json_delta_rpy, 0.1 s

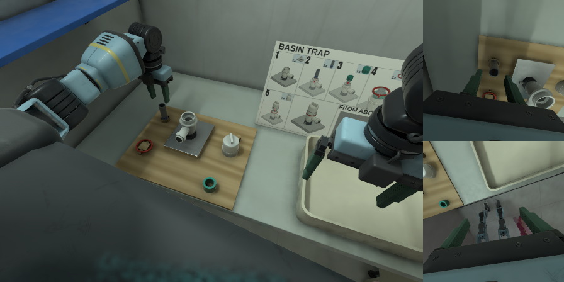R 352 -97 1105, 0 0 -100, 0 -100 0, 110. L 559 461 960, 0 0 -100, 0 -100 0, 48. Base. Head 26 50. Camera 99 34 1426, 58 28 -76, 43 -90 0

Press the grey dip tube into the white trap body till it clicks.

{"left": {"position": {"x": -0.4, "y": -0.9, "z": -6.9}}}
